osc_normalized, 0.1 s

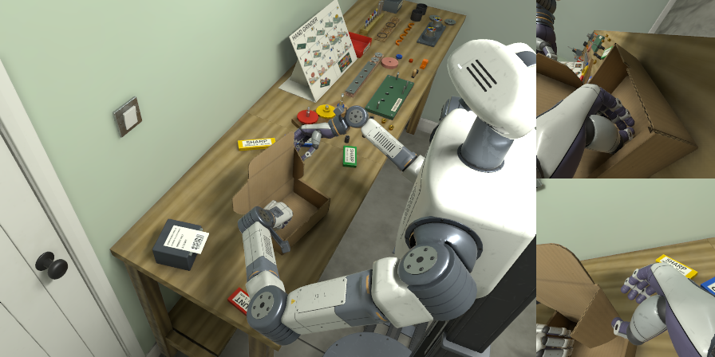R 489 -318 165, 23 75 -62, 95 -32 -3, 39, tips 15 22 123, 21 78 125, 4 75 125, -12 75 122, -28 76 110. L 466 -118 30, 16 -25 -96, 37 91 -18, 0, tips 14 -41 123, 21 -55 124, 4 -56 125, -12 -57 121, -28 -59 109. Base. Camera 190 669 1136, 26 -63 -73, -92 -39 2

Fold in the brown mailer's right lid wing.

[-0.062, -0.069, 0.023, -0.057, 0.008, 0.041, -0.29, -0.002, 0.084, 0.007, 0.000, -0.056, 0.004, 0.000, -0.056, 0.003, 0.000, -0.064, 0.001, 0.005, -0.048, 0.001, 0.012, 0.056, 0.131, -0.024, 0.020, 0.007, 0.62, -0.002, 0.023, 0.000, -0.001, -0.025, 0.001, 0.000, -0.023, 0.003, 0.000, -0.019, 0.000, 0.000, -0.020, 0.000, 0.000, 0.000, 0.000]
